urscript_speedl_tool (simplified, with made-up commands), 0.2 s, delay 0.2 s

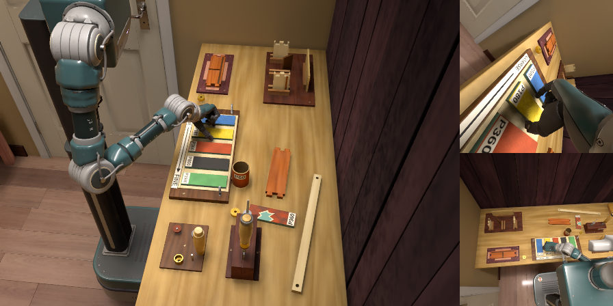R -61 1055 1076, 48 87 -7, 10 3 99, 36, tips 15 13 124, 16 84 126, 6 44 74, -10 40 66, -22 39 59. Base. Camera 1094, 0 74 68, 100 0 0

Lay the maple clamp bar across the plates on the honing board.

speedl(in_tool([-0.013, -0.001, -0.023, 0.00, 0.00, 0.00]), a=5)
rq_move(164)
set_thumb([0.000, 0.000, 0.000])
set_index([-0.002, -0.006, 0.000])
set_middle([0.000, 0.000, 0.000])
set_ring([0.000, 0.000, 0.000])
set_little([0.000, 0.000, 0.000])
set_base([0.000, 0.000, 0.00])
